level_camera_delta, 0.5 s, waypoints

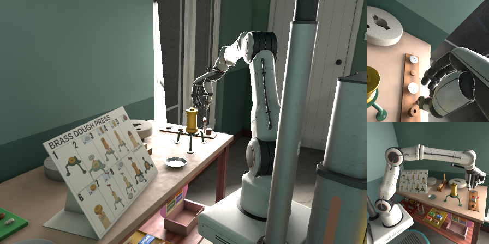R 106 368 1481, 0 100 0, -70 0 72, 28, tips 22 42 176, 33 92 178, 9 91 178, -14 57 94, -30 56 85. Base. Camera 548, 1 30 95, 100 -2 0

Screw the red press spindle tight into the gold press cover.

R515534531499431500499t500499500m500500500r500500499l500500500 B500500500
